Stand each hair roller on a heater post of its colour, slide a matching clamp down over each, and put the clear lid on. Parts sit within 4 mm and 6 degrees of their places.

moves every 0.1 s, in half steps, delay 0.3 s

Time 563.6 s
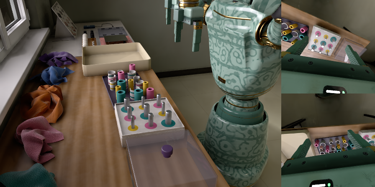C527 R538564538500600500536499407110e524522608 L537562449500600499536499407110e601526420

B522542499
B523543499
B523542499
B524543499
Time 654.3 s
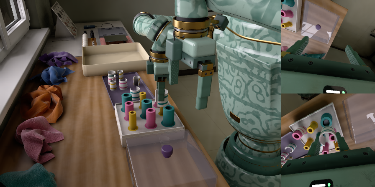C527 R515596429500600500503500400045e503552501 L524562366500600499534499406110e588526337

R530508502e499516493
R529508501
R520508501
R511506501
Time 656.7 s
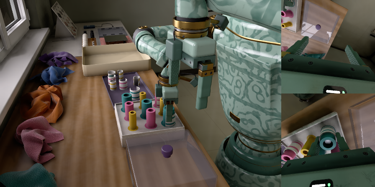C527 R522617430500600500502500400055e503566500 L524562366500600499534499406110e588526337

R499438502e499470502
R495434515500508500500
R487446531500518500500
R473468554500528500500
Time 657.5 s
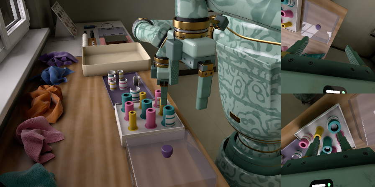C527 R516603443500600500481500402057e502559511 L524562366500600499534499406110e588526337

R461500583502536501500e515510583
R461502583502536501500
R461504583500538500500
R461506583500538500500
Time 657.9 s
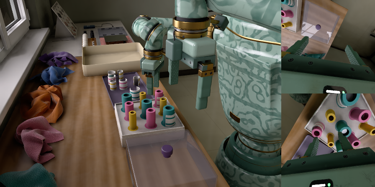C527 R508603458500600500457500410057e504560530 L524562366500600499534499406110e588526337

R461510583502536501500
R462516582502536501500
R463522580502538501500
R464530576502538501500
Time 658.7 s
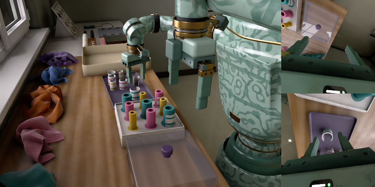C527 R492612492500600500416500446057e518564560 L524562366500600499534499406110e588526337

hold
hold
hold
R504514500
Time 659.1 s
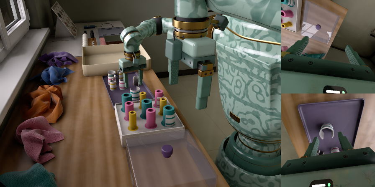C527 R489619497500600500410500457057e520567563 L524562366500600499534499406110e588526337

R506530501
R505534503
R502530501
R502520501
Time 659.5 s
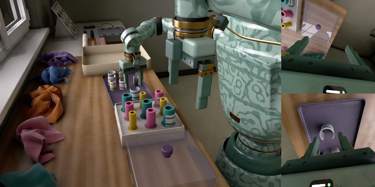C527 R490623497500600500410500457057e521569563 L524562366500600499534499406110e588526337

R502512501500500500484
hold
hold
hold
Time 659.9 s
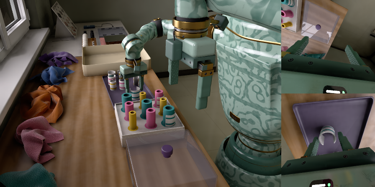C527 R490627497500600500410500457044e521570563 L524562366500600499534499406110e588526337

R500494500500498500496
R500466500500492500500
R501434498500484500500
R502410487500468500500
R503404475500452500500
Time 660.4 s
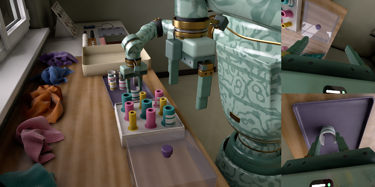C527 R490624497500600500411500455044e521569563 L524562366500600499534499406110e588526337

R505412453500442500500
R509428433501440498500
R511446414501440498500
R510464402500442500500
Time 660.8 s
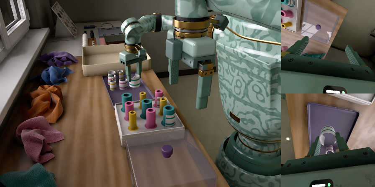C527 R491605492499600500430500429044e517561559 L524562366500600499534499406110e588526337

R511478396498442499500
R512488394498440499500
R514496395498440499500
R514498395497440501500e478494404
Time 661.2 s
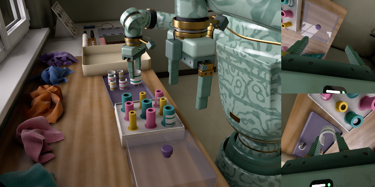C527 R493597472500600501467501406044e508555542 L524562366500600499534499406110e588526337

R512500403497446501500e485496412
R510500418500454500500e492494422
R507500441500472500500
R506500461497488501500
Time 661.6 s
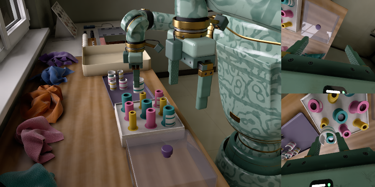C527 R496596450500600501510500400044e503552521 L524562366500600499534499406110e588526338

R504500479
hold
hold
hold
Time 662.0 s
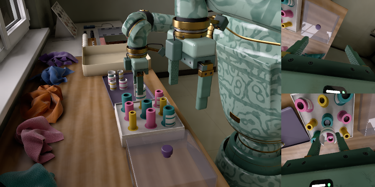C527 R497596440500600500523500403044e502551512 L524562366500600499534499406110e588526337

R513500504
R525504508
R530506508
R526506506
R518506504
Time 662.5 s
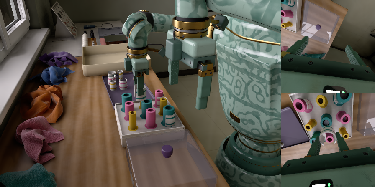C527 R499597441500600500523500403044e502552513 L524562366500600499534499406110e588526337

R510508503
R504508502
R502510501
R502514501
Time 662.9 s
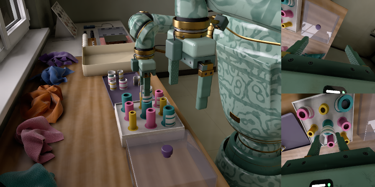C527 R503598442500600500523500403044e502553514 L524562366500600499534499406110e588526337

R502516501
hold
R500502500
hold
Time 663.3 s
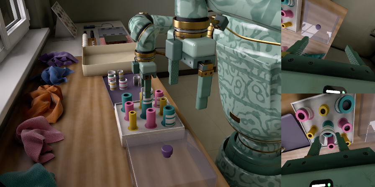C527 R503601442500600500523500403044e502555514 L524562366500600499534499406110e588526337

hold
R502518501
R502538501
R502552501
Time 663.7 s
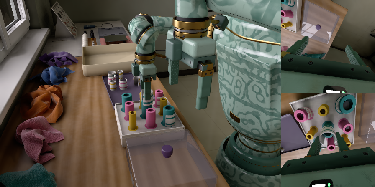C527 R503602442500600500523500403044e502555514 L524562366500600499534499406110e588526337

R502556501
R502548501
R502530501
R502512501
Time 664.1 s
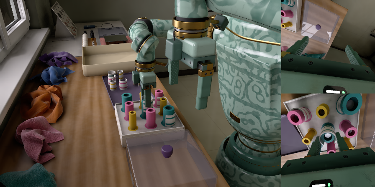C527 R503612442500600500523500403044e501561515 L524562366500600499534499406110e588526337

hold
hold
R500500500500500500510
R500500500500500500509
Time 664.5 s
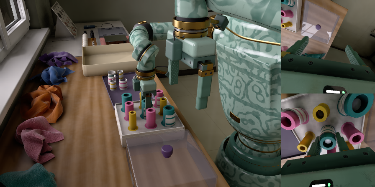C527 R503617442500600500523500403044e502564515 L524562366500600499534499406110e588526337

R502498501
hold
R502492501
R500466500e501488498
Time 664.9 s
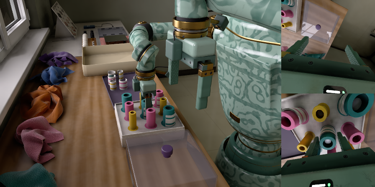C527 R503617442500600500523500403053e502564515 L524562366500600499534499406110e588526337

R499440502500502500500
R495434515500510500500
R485446535500522500500
R470468565500534500500
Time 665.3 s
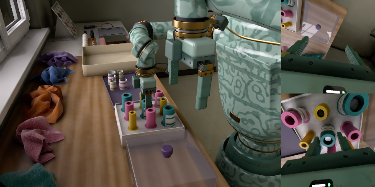C527 R503610442500600500522500403053e502561515 L524562366500600499534499406110e588526337

R460490590500544500497
R454498602500550500500
R453500604502550501500
R454498602503548499500e526508582
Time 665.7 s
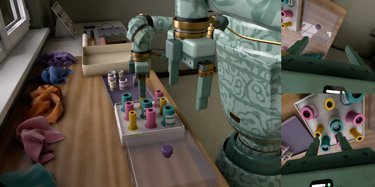C527 R496603457500600499494499400050e503557527 L524562366500600499534499406110e588526337

R453498604503550499500
R453500604502550501500
R453500604502550501500
R453500604502550501500
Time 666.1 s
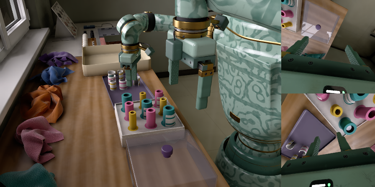C527 R487603476500600500463500407050e509558545 L524562366500600499534499406110e588526337

R453502604502550501500
R453506604502548501500
R454508602502548501500
R454514602502550501500
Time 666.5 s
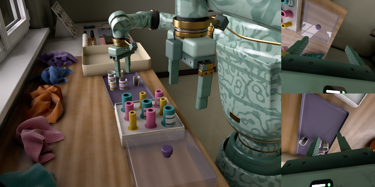C527 R476603499500600500431500427050e517559559 L524562366500600499534499406110e588526337

R456520599501548503500
R456532594501548503500
R461544583502546501500
R472554560502540501500
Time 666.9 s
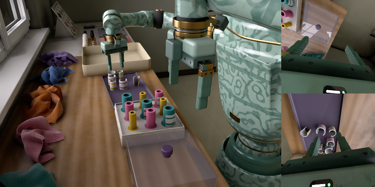C527 R466606521500600500410500457050e523560566 L524562366500600499534499406110e588526337

R485556535501532503500
R494536513499518502500
hold
R501498498
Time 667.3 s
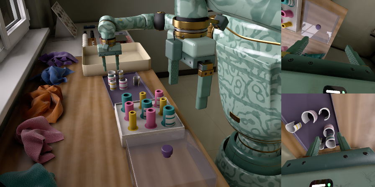C527 R460618535500600500401500487050e525564568 L524562366500600499534499406110e588526337

hold
R500502500
R500514500
R499528497
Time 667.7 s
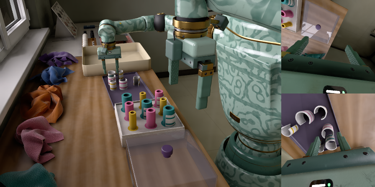C527 R460619534500600500401500488050e525565568 L524562366500600499534499406110e588526337

R499534497
R501530498
R503522499
R502510501500500500484
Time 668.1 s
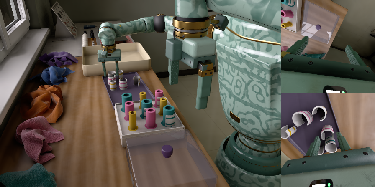C527 R459624534500600500401500488050e524566568 L524562366500600499534499406110e588526337

R502504501
hold
hold
R500494500
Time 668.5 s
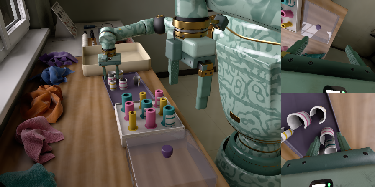C527 R460627534500600500401500488037e524567567 L524562366500600499534499406110e588526337

R500466500500494500500
R501430498500488500500
R505406489500478500500
R509404478501468498500
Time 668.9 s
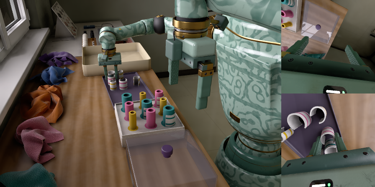C527 R459625534500600500401500486038e524567568 L524562366500600499534499406110e588526337

R516412454501462498500
R524426434500460500500
R532446418500460500500
R535464408500462500500
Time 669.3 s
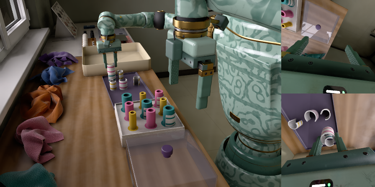C527 R461605529500600500406500465038e523560567 L524562366500600499534499406110e588526337

R537480402499462497500
R539488399499460497500
R538496396498458499500
R539498399498460499500
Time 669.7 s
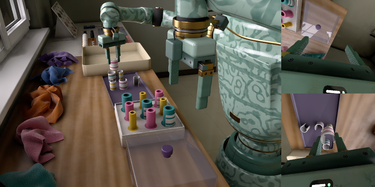C527 R470596507500600501423500437038e519556561 L524562366500600499534499406110e588526337

R539500399498460499500
R539498399498460499500
R539498399498462499500
R537498398499462502500
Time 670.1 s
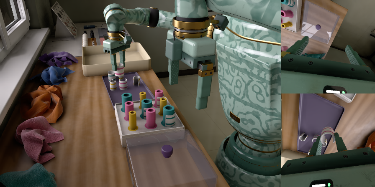C527 R477596488500600501442501418038e511555550 L524562366500600499534499406110e588526337

R537500398499460502500e474502422
R539500399498460499500
R539500399498460499500
R538498401498460499500
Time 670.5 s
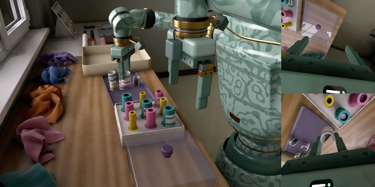C527 R485596466499600501468501405038e505554535 L524562366500600499534499406110e588526338

R539498399498460499500
R536498400500462500500
R535500408500464500500e503498412
R531500419497468501500
